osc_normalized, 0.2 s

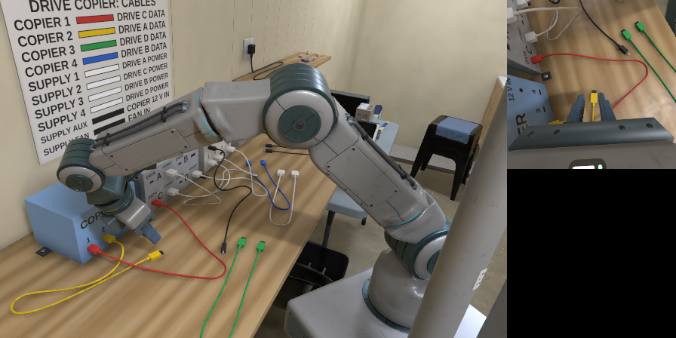R 371 439 65, 17 -44 -88, -94 -35 0, 26. Base. Camera -248 565 548, 76 -45 -47, -48 -88 6

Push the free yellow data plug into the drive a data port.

[-0.010, -0.006, -0.029, 0.000, -0.002, -0.151, 0.53, 0.000, 0.000, 0.000]
